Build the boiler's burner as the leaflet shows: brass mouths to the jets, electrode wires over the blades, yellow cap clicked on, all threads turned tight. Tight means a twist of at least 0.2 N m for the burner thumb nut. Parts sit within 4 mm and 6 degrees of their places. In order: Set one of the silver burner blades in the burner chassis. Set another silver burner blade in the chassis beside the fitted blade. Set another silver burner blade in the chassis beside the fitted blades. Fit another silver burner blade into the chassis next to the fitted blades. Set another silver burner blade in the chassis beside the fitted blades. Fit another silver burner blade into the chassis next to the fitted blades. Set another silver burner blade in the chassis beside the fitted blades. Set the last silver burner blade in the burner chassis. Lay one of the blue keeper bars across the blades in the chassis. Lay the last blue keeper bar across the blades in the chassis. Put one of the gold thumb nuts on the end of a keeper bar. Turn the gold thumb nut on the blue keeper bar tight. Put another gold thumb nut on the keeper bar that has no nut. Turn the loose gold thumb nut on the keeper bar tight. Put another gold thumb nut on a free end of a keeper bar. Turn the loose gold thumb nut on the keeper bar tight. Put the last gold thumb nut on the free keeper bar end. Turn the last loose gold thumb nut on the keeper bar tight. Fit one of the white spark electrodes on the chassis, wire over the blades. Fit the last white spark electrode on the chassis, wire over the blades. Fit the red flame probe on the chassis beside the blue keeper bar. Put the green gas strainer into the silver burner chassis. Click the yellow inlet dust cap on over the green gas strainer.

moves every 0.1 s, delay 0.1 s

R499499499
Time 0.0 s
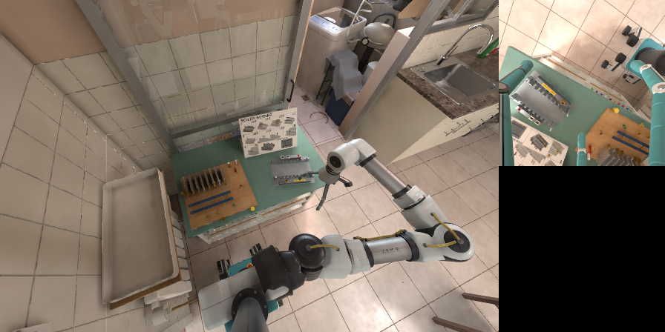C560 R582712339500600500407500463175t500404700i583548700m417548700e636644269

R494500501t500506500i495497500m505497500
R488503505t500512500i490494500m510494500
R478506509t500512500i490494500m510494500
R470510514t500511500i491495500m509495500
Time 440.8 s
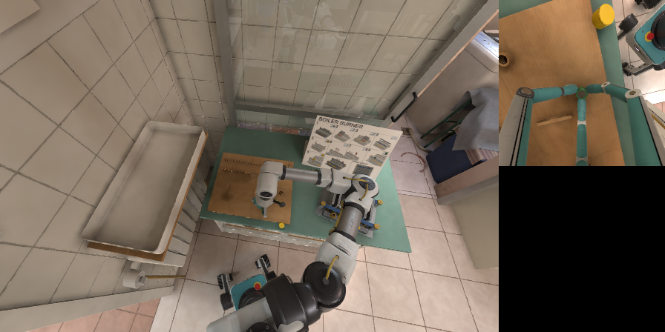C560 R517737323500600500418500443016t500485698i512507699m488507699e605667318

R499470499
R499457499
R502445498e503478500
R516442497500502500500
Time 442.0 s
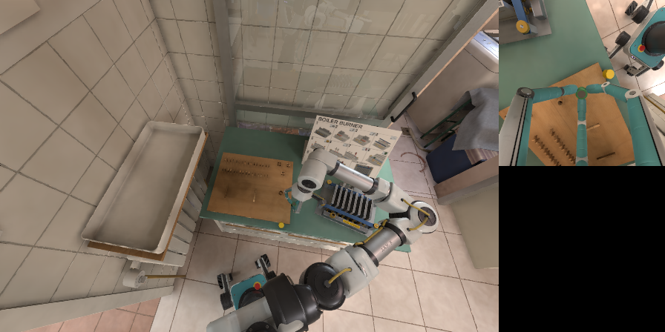C560 R554709319500600500408500462016t500485698i512507699m488507699e632654288

R572499491500515500500e527492415
R572499491500515500500e520496418
R572500490500514499500
R572503491500513499500
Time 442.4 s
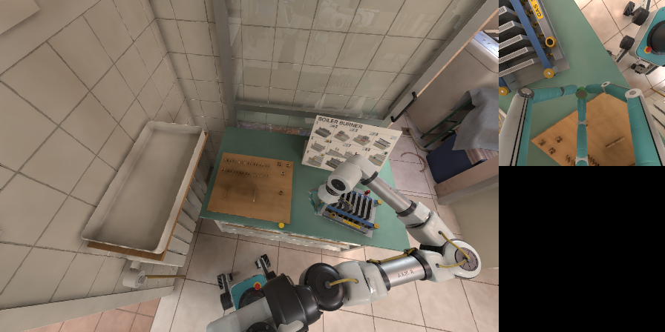C560 R579709316499600500402499479016t500485698i512507699m488507699e643651259

R568511491500511499500
R554527493500508499500e500498454
R537542494500505499500e499501469
R519545497e500503483
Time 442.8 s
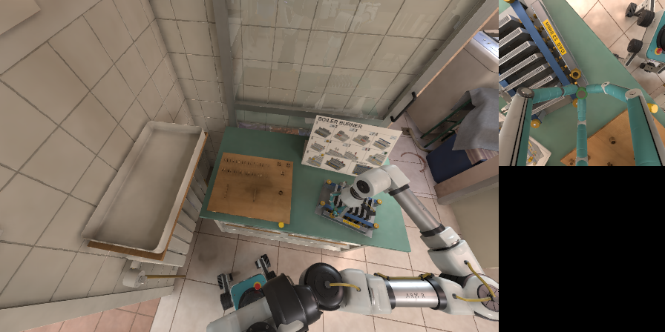C560 R601715314499600500400499492016t500485698i512507699m488507699e644649238

R507538498
R501522498
hold
hold
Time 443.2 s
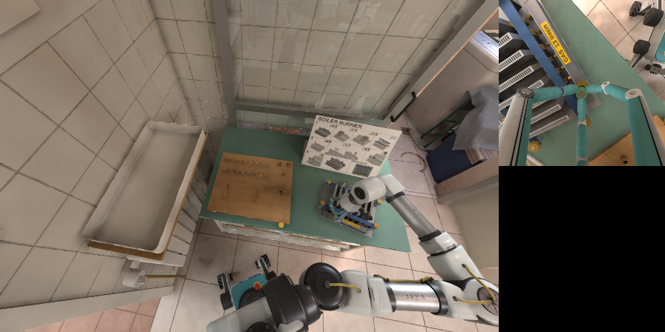C560 R604727314500600500400500493016t500485698i512507699m488507699e644650234

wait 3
R499499500
R498499501
hold
hold
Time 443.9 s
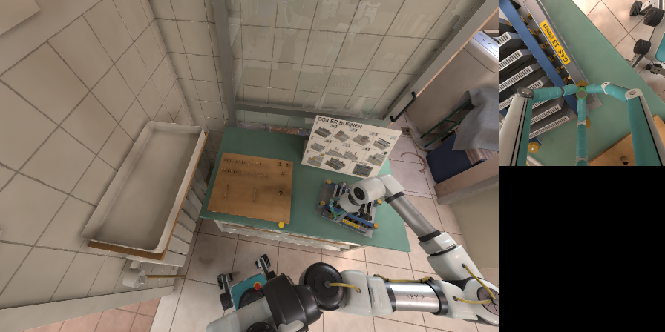C560 R604728314500600500400500493016t500485698i512507699m488507699e644650234

hold
hold
R499499498501500498500
R498500497501500496500
hold
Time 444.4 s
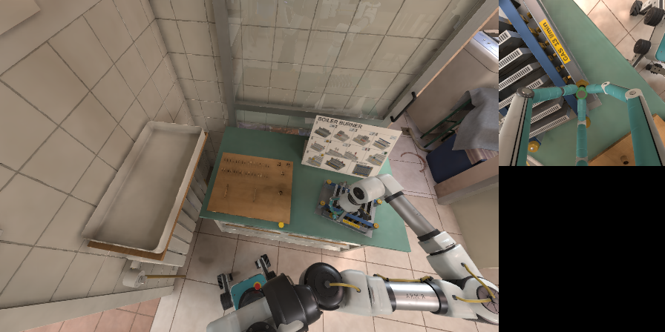C560 R604728314500600500400500493016t500485698i512507699m488507699e644650235

R499501498
R499503499
R499505499
R499504499
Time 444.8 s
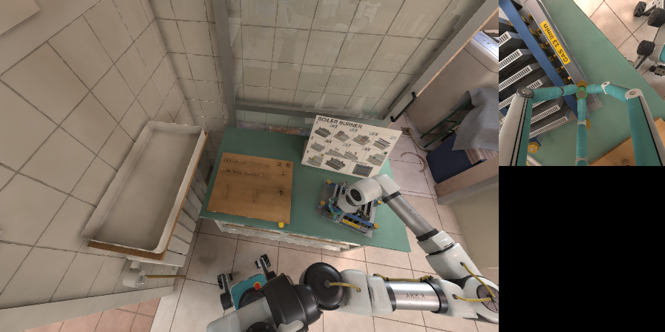C560 R604729314503600501400503493016t500485698i512507699m488507699e644649235

hold
hold
hold
hold
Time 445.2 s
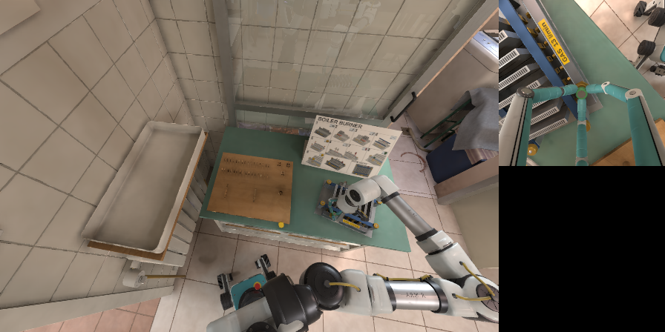C560 R604730314503600501400503493016t500485698i512507699m488507699e644649235

hold
hold
R500499498
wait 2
R500501498
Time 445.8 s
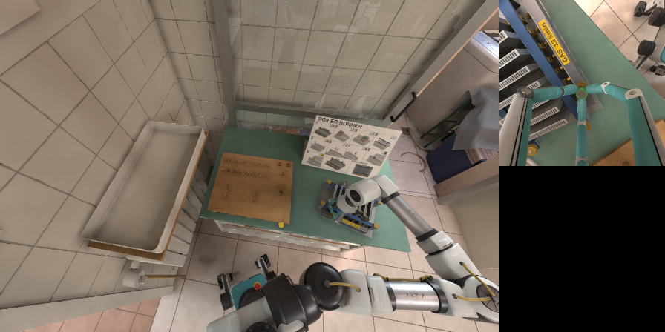C560 R604730314503600501400503493016t500485698i512507699m488507699e644649235

R500503498
R500504498
R500504498
R500503498
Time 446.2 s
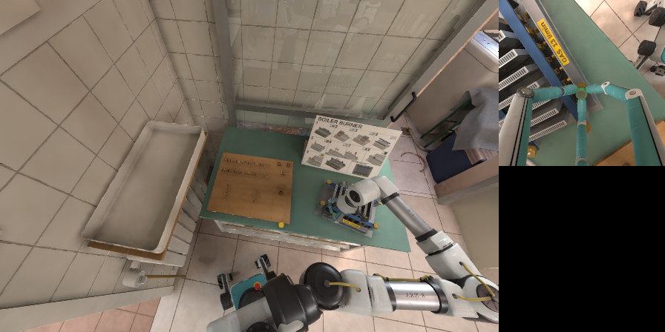C560 R604731314503600501400503493016t500486698i512507699m488507699e644649235

hold
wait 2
Rt500506498i492494497m510494496
Rt500502499i497498499m503498499
Rt500499500i501500500m499500500
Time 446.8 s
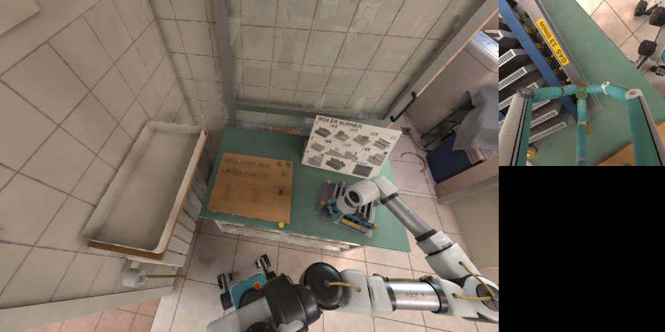C560 R604732314503600501400503493016t500485698i512507699m488507699e644649235

Rt500499500i501501500m499501500
Rt500498500i502501500m499501500
R499499499t500497500i502501500m499501500
Rt500495500i505502500m496502500
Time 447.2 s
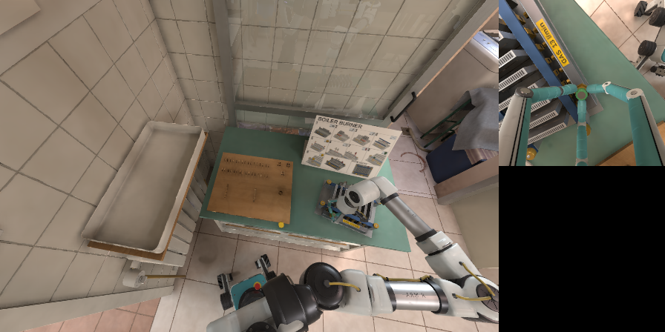C560 R604732314503600501400503493021t500483698i513509699m485509699e644649235

Rt500496501i505502500m495503500
Rt500497501m496502500
Rt500498501i502501501
R499497499
R499489499
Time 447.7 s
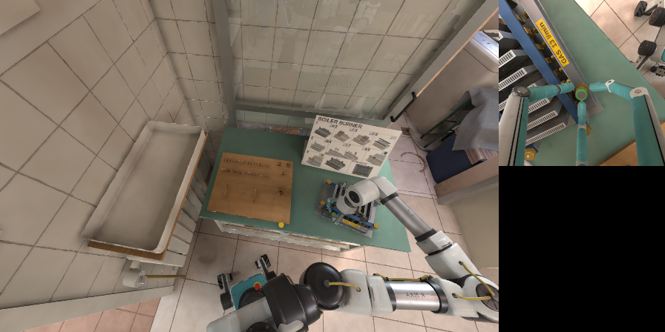C560 R604732314503600501400503493032t500478699i519511699m480512699e644649235

R499479499e500502498
R500465499e499502499
R500457499e500502498
R499457499e500500500
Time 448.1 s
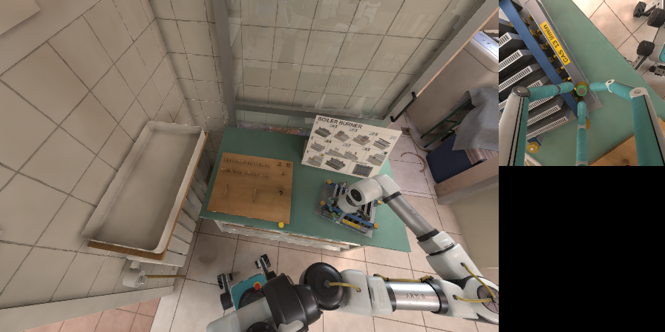C560 R604727314503600501400503493032t500478700i519511700m480512699e644649235

R499464499e500500502
R499478499
R499489499
Ri501500500
